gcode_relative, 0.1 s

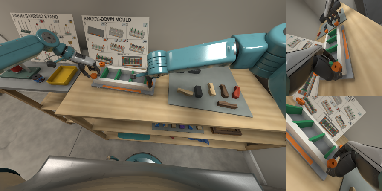R 522 -2 900, 0 0 -100, 100 5 0, 23, tips 13 20 124, 14 72 125, 7 45 63. L 556 324 899, -1 2 -100, -36 93 3, 23, tips 14 -21 125, 16 -73 125, 7 -45 63. Base. Camera 164 5 1290, 57 4 -82, 7 -100 0

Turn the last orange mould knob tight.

T1 G91 G1 X0.0 Y0.0 Z0.0 A-0.2 B0.1 C9.2 S25.8
T2 G91 G1 X0.5 Y0.4 Z0.7 A0.0 B-0.1 C9.6 S25.9
